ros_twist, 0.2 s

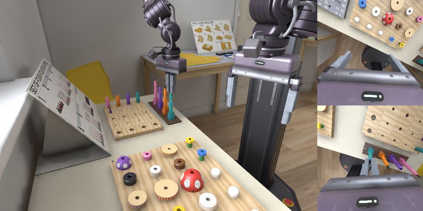R 309 -219 854, 1 0 -100, 4 -100 0, 6. L 418 144 928, 0 0 -100, 0 -100 0, 110. Camera 856 304 1133, -61 -67 -42, -73 69 -3

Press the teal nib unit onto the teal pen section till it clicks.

right_twist: {linear: {x: 0.003, y: -0.002, z: 0.010}, angular: {x: 0.00, y: 0.00, z: 0.00}}
right_gripper: {position: 0.000}
left_twist: {linear: {x: 0.003, y: 0.000, z: -0.001}, angular: {x: 0.00, y: 0.00, z: 0.00}}
left_gripper: {position: 0.110}
